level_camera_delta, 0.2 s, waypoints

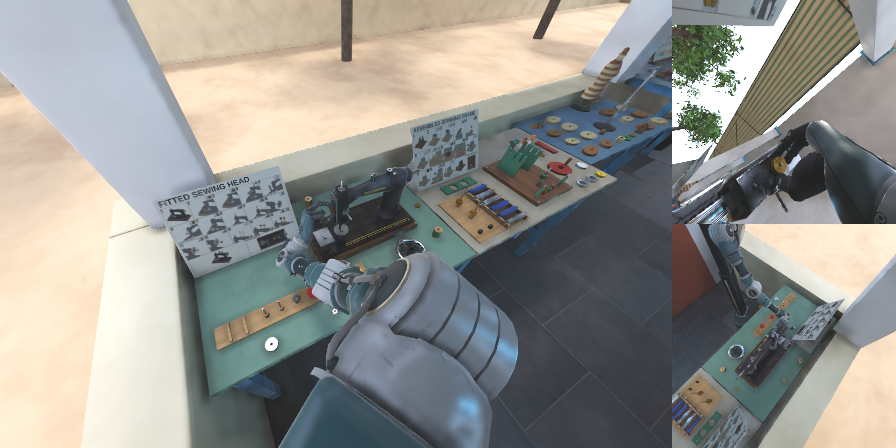R -22 610 568, 88 -5 47, -27 -87 41, 18, tips 8 31 123, 26 66 125, 5 63 125, -10 43 56, -22 42 50. Base. Head -57 50. Camera 797, 0 77 64, 100 0 0

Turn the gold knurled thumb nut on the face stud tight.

R500501501500500500503t502500500i500503500m500502499r500500500l500500500 B500500500
